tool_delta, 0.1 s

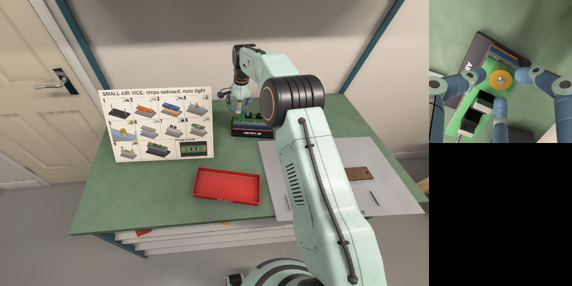R 104 586 643, 0 100 -1, 7 1 100, 39, tips 0 -28 147, 24 14 146, -24 14 147. Base. Head -5 52. Camera 700, 0 79 62, 100 0 0

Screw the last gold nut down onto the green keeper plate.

R485494470500500493501t500500500i500500500m500500500 B500500500
